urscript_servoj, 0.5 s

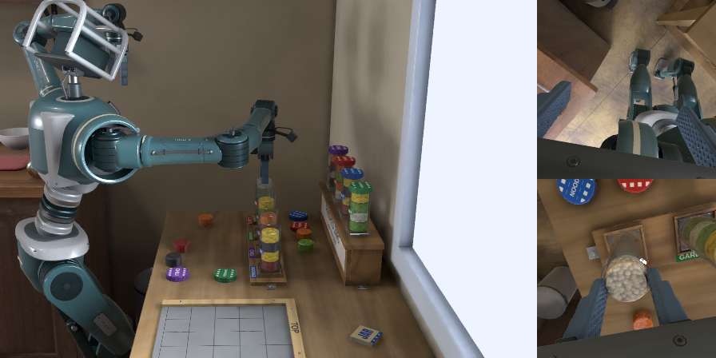R joints 91 34 -82 80 -91 98 -106, 539 -185 157, 1 0 -100, -47 -88 0, 42. L joints 13 135 32 115 -28 102 -139, 240 257 414, 0 0 -100, 0 -100 0, 110. Torso joints 400. Base. Camera -446 -1796 761, 50 81 -31, 85 -52 2
servoj([1.5856, 0.5926, -1.4326, 1.4013, -1.5884, 1.7135, -1.8417]) # right
rq_move(157) # right
servoj([0.2262, 2.3605, 0.5628, 2.0029, -0.4915, 1.7867, -2.4289]) # left
rq_move(0) # left
set_torso([0.400])
set_base([0.000, 0.000, 0.0000])

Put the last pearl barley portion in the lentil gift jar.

servoj([1.5798, 0.5962, -1.4302, 1.4015, -1.5859, 1.7074, -1.8451]) # right
rq_move(127) # right
